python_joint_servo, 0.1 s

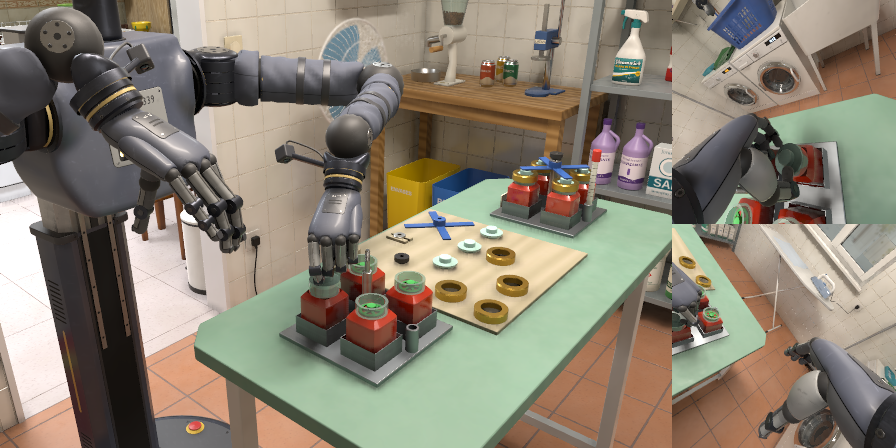R joints 78 59 -48 120 -103 91 -145, 490 -225 287, 1 0 -100, 94 34 0, 96, tips 15 -12 123, 21 106 124, 4 106 125, -13 107 122, -28 104 102. L joints 85 41 -92 112 81 -49 4, 478 41 107, 0 0 -100, -39 92 0, 18, tips 17 -24 107, 17 -70 107, 6 -44 71, -10 -41 63, -21 -40 57. Torso joints 689. Base. Camera 990 -634 557, -54 74 -39, 81 59 -1
right.servo_j([1.356, 1.026, -0.840, 2.096, -1.800, 1.582, -2.526])
right.gripper.move(0.096)
right.move_thumb(0.015, -0.012, 0.123)
right.move_index(0.021, 0.106, 0.124)
right.move_middle(0.004, 0.106, 0.125)
right.move_ring(-0.013, 0.107, 0.122)
right.move_little(-0.028, 0.104, 0.102)
left.servo_j([1.478, 0.722, -1.609, 1.950, 1.422, -0.858, 0.075])
left.gripper.move(0.018)
left.move_thumb(0.017, -0.024, 0.107)
left.move_index(0.017, -0.070, 0.107)
left.move_middle(0.006, -0.044, 0.071)
left.move_ring(-0.010, -0.041, 0.063)
left.move_little(-0.021, -0.040, 0.057)
torso.move(0.689)
base.move(0.000, 0.000, 0.000)

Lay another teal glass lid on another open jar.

left.servo_j([1.510, 0.730, -1.584, 1.961, 1.462, -0.892, 0.074])
left.move_middle(0.007, -0.043, 0.074)
left.move_ring(-0.010, -0.041, 0.065)
left.move_little(-0.022, -0.040, 0.058)
base.move(0.000, 0.000, 0.001)
